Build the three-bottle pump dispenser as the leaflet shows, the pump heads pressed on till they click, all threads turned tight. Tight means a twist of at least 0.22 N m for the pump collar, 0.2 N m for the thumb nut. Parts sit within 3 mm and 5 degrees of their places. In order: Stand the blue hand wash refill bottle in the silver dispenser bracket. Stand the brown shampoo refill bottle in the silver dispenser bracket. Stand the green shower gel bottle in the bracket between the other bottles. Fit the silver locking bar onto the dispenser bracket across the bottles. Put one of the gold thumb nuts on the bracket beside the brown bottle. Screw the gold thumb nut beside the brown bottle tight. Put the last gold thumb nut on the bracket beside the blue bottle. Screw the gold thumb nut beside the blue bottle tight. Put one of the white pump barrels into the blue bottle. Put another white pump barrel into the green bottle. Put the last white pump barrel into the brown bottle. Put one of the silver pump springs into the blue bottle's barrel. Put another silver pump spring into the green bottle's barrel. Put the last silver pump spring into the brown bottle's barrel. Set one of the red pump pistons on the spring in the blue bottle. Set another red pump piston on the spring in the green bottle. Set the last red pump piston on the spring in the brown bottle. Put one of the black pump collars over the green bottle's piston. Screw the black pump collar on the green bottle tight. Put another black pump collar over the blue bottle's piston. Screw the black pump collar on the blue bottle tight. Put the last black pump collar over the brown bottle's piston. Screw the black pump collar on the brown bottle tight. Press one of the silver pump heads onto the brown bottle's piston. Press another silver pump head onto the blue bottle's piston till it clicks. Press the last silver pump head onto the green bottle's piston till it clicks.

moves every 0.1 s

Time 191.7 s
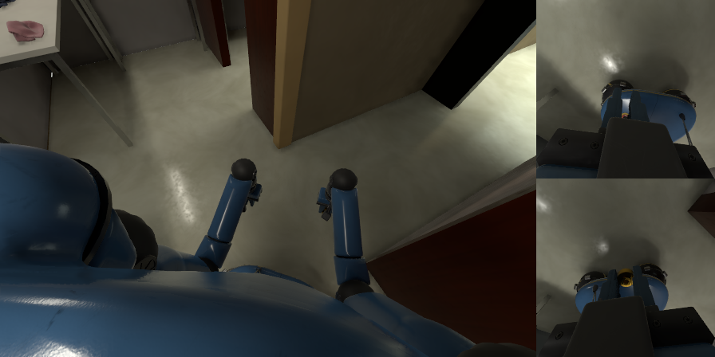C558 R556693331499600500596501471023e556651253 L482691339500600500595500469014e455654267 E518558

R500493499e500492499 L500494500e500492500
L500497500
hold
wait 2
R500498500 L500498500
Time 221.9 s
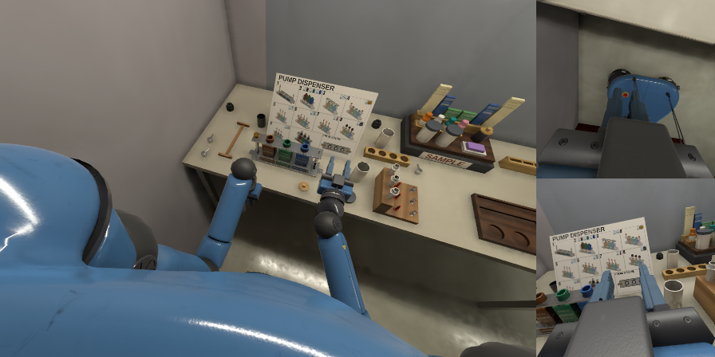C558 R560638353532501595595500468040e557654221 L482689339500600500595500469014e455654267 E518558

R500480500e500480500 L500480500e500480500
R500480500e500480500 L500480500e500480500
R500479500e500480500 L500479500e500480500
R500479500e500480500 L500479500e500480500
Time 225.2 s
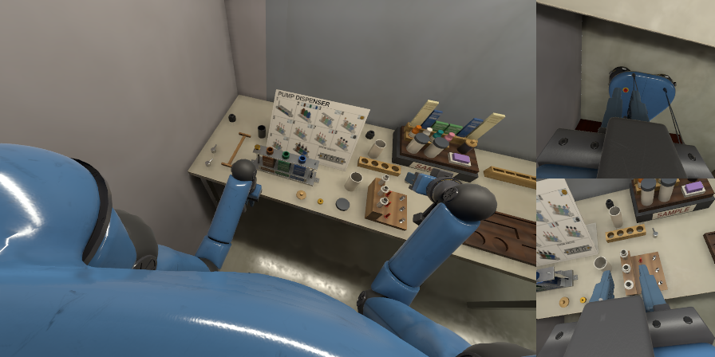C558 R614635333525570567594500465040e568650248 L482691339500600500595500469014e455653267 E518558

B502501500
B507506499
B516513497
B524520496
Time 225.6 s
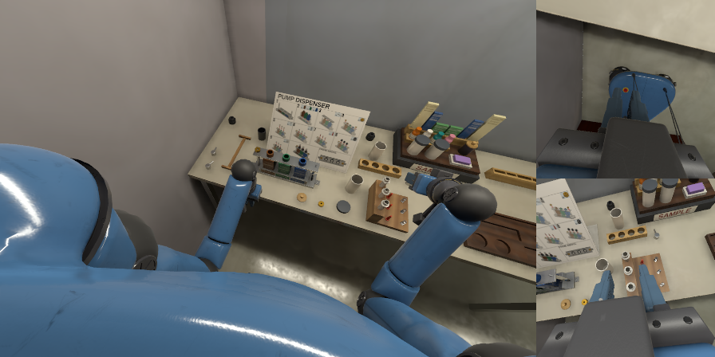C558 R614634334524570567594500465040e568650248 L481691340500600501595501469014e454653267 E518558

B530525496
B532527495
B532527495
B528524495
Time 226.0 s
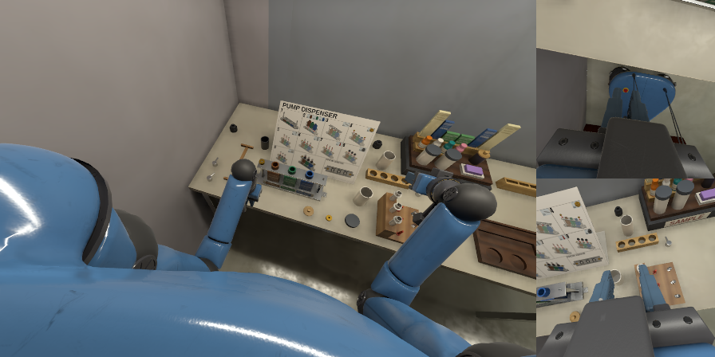C559 R614635333525571566594500465040e569650244 L482691339500600500595500469014e456653263 E518558

B522519496
B515512497
B507505499
hold
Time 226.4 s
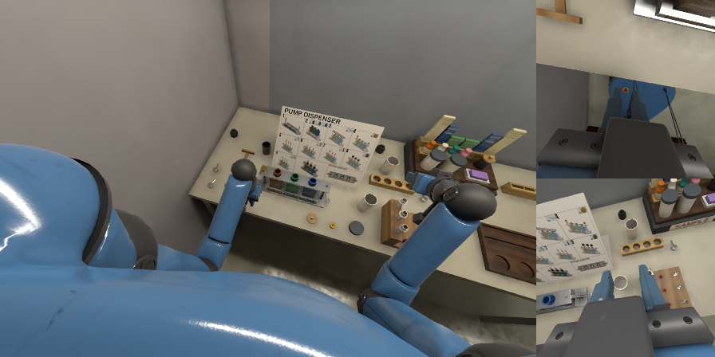C559 R614635333525571566594500465040e568650247 L482691339500600500595500469014e455653266 E518558

hold
hold
hold
hold
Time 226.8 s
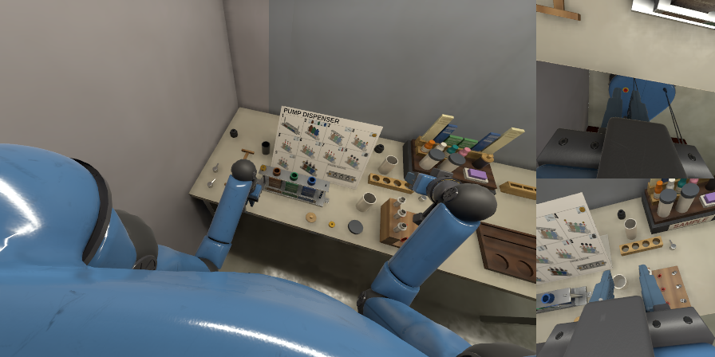C558 R614634333525570567594500465040e568650248 L481691340500600501595500469014e454653267 E518558

L513502500
L528503497500500500530
L539503493
L546504491
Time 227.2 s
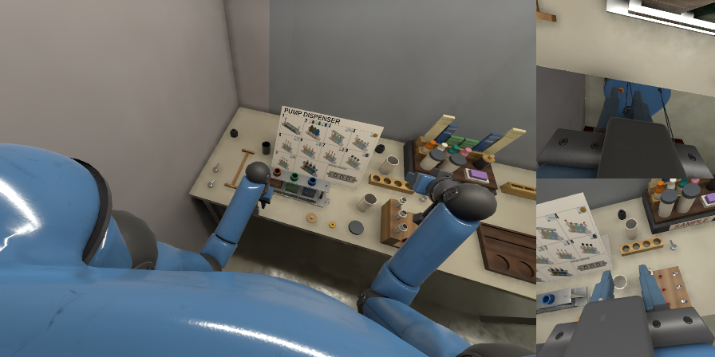C558 R614635333525570567594500465040e568650248 L495693337499600501595501469029e456653269 E518558

L549505491
L549505491
L549505491499501499500
L549505491
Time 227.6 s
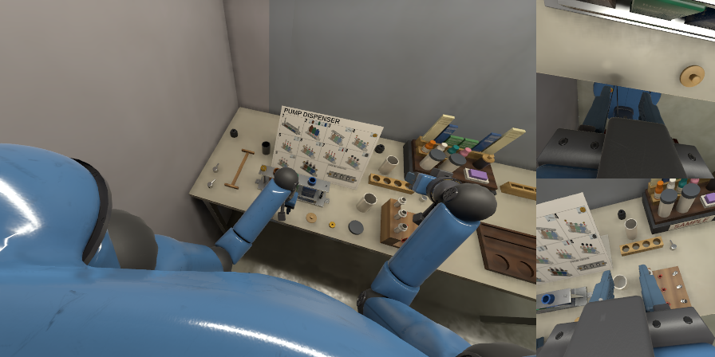C558 R614635333525570567594500465040e568650248 L517695333499600500595501468044e463652274 E518558

L549505491
L549504491
L549504491
L549505491
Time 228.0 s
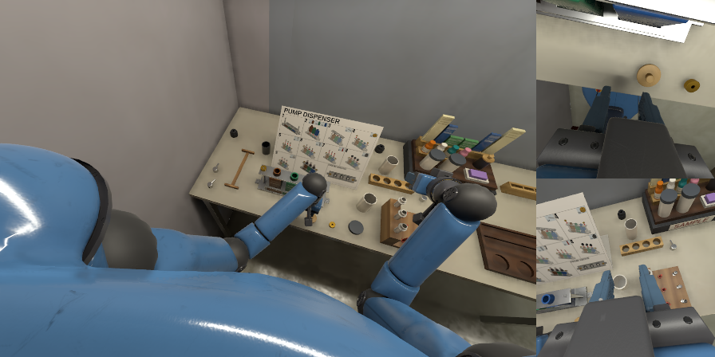C558 R614635333525570567594500465040e568650248 L538697329499600500595501469044e474649280 E518558

L549505492500501499500
L548504492
L545504492
L541504492
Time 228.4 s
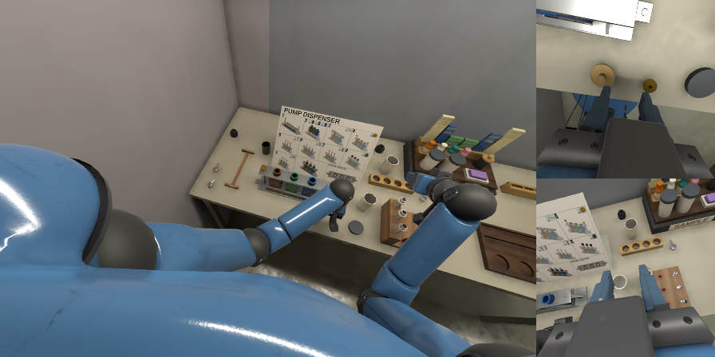C558 R614635333525570567594500465040e568650248 L559700326500600500595500468044e489643284 E518558

L532502494
L521501496
L510501498
L502500500
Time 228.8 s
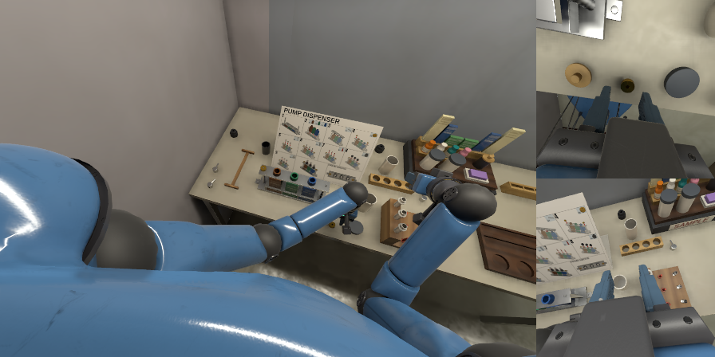C558 R614635333525570567594500465040e568650248 L567700324500600500595500468044e496638286 E518558

hold
hold
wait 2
L500500499
hold
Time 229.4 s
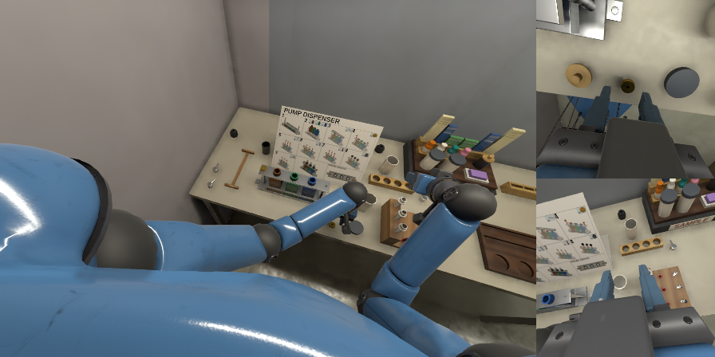C558 R614635333525570567594500465040e568650248 L567700324500600500595500468044e496638286 E518558

hold
hold
L501515497
L503529496
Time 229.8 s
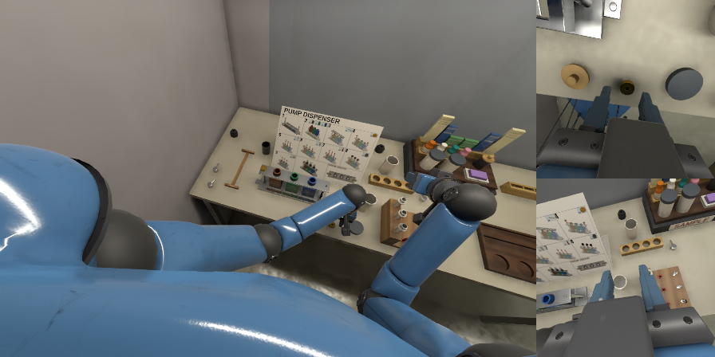C558 R614634333525570567594500465040e568650248 L567705323500600500595500468044e497638286 E518558

L502528497
L501519499500500500470
L500511499
L500504500
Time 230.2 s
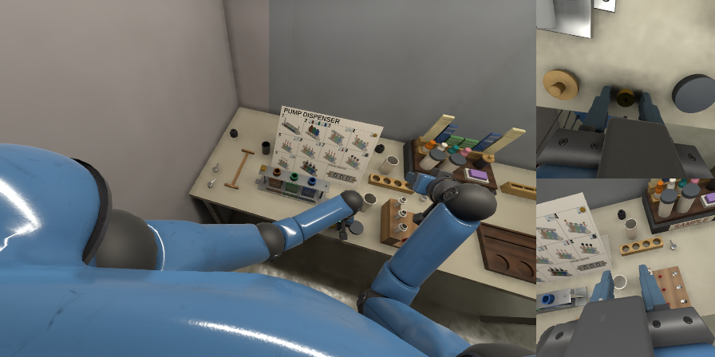C558 R614635333525570567594500465040e568650248 L567712323500600500595500468037e498637286 E518558

hold
hold
hold
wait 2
L500485500
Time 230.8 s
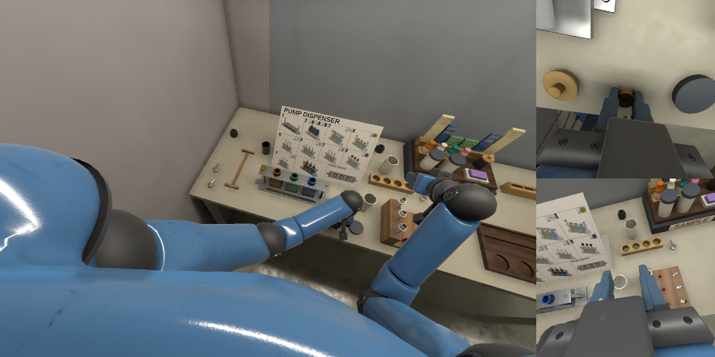C558 R614635333525570567594500465040e568650248 L568713323500600500595500468023e499637286 E518558

L499468501
L498457505
L497453511500499500500
L495452519
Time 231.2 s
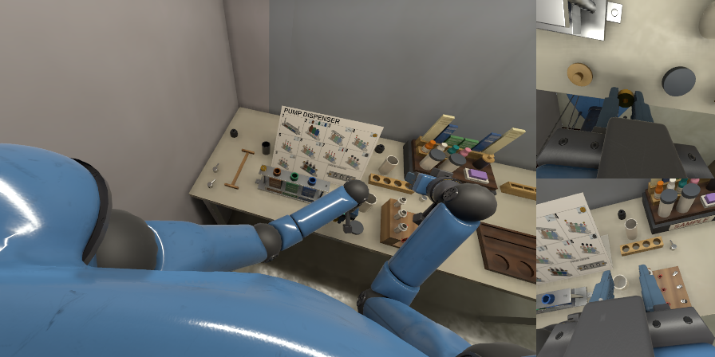C558 R614634333525570567594500465040e568650248 L567695325501600500595500468023e497638287 E518558

L493455526
L492462534
L491470539500499501500
L490477542
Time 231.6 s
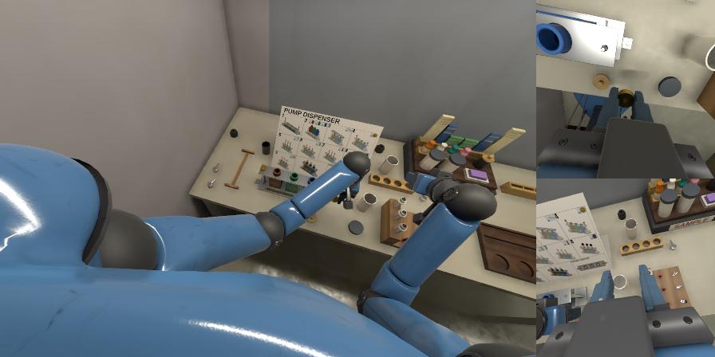C558 R614635333525570567594500465040e568650248 L563679339500600500595500469023e499633294 E518558

L489483541
L491489532
L494494521500499500500
L497498510
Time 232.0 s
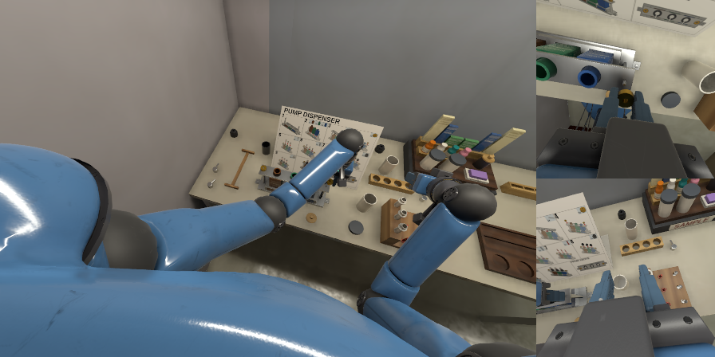C558 R614635333525570567594500465040e568650248 L560673354500600499595500470023e500628302 E518558

hold
hold
hold
L500499500
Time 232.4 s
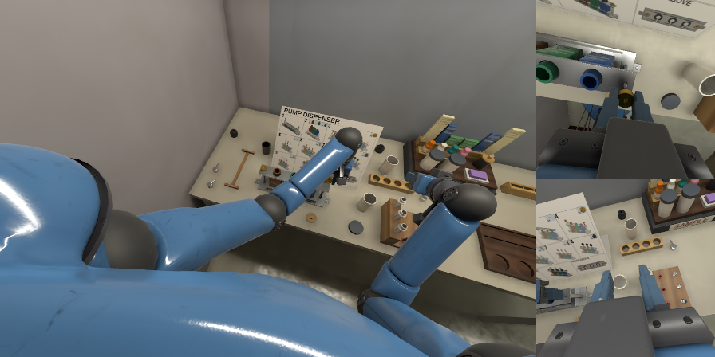C558 R614635333525570567594500465040e568650248 L560673354500600500595500470023e500628303 E518558

L500500500
L500503501
L500505500500501499500
L500504500
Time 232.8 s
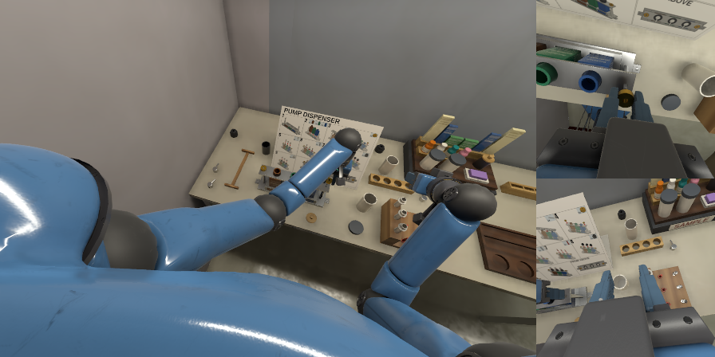C558 R614635333525570567594500465040e568650248 L560675355501600500595499469023e500628303 E518558

L499504500500500500500
L499504500
L500504500
L500504500
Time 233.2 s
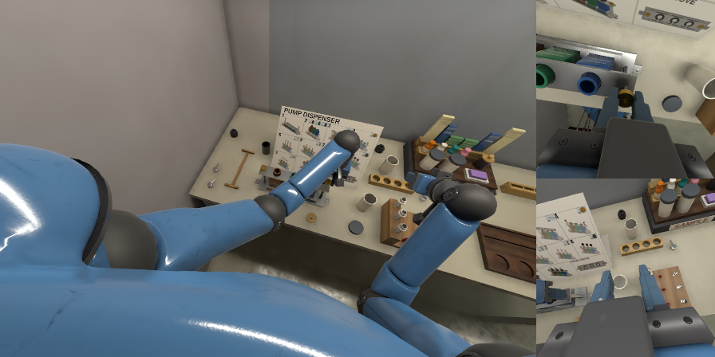C558 R614635333525570567594500465040e568650248 L560677355500600500595500470023e499628303 E518558

L500504500
L500505499
L500504499
L500504500
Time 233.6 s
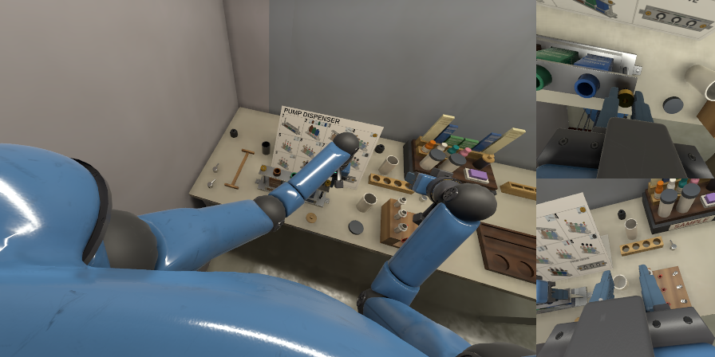C558 R614635333525570567594500465040e568650248 L560679355500600500595500470023e499629303 E518558

L500504500
L500503500
L500503500
L500504500
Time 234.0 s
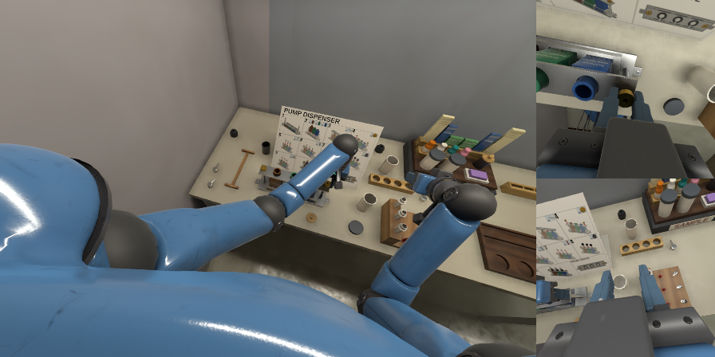C558 R614635333525570567594500465040e568650248 L560681355500600500595500470023e499629303 E518558

L500504500
L500504500
L500503500
hold
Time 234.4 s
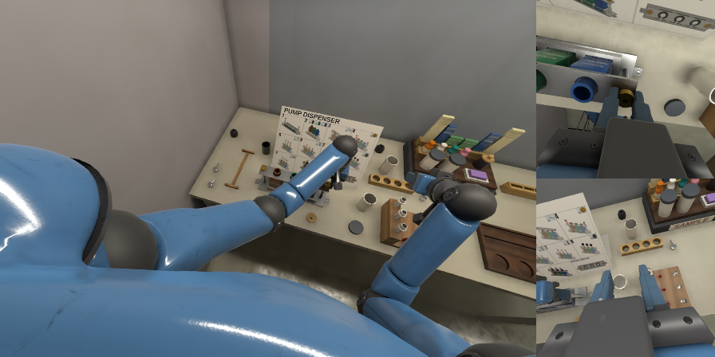C558 R614634333525570567594500465040e568650248 L560682355500600500595500470023e499629303 E518558

hold
hold
L500501500500524500500
L500501501500547500500
L500501501500555500500
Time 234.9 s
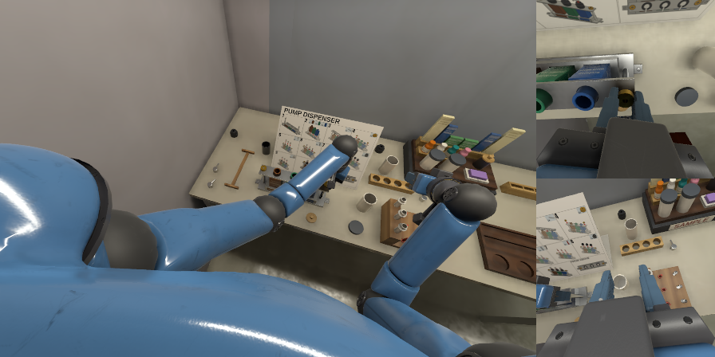C558 R614635333525570567594500465040e568650248 L560682355500600499579500439023e499629303 E518558

L501501501501556500500
L501501500501556500500
L501501500501557500500
L501501500501557500500
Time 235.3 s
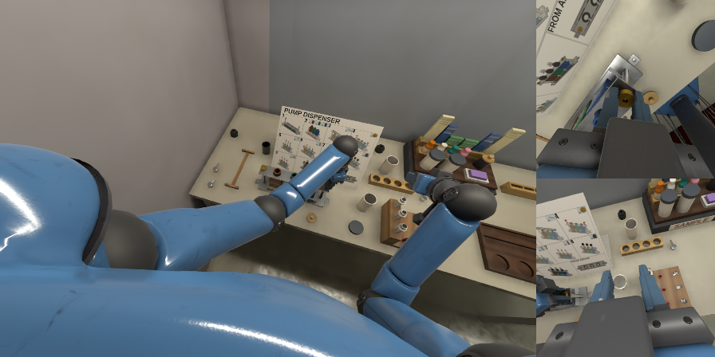C558 R614634333525570567594500465040e568650248 L560682355500600500507500400023e500629303 E518558

L501501500501556500500
L501501500501556500500
L501501500500556500500
L501501499500556499500
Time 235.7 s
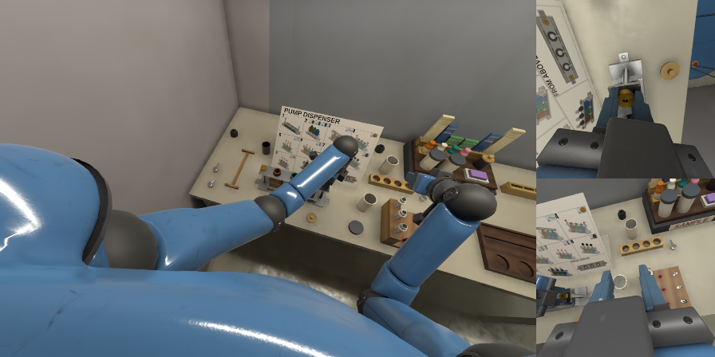C558 R614634333525570567594500465040e568650248 L560682355499600500430500429023e500629303 E518558

L501501499501556499500
L501501499500557500500
L501501499500557500500
L501501499500556500500
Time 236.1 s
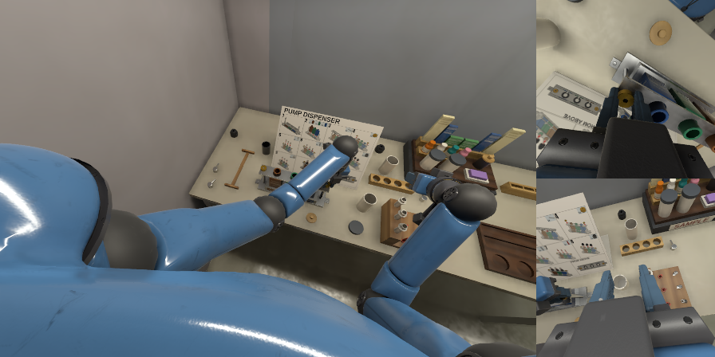C558 R614634333525570567594500465040e568650248 L560682355500600500400500506023e499629302 E518558

L501501499500553500514
L501501498500536500500
L500501499500516500500
L500501499500506500500
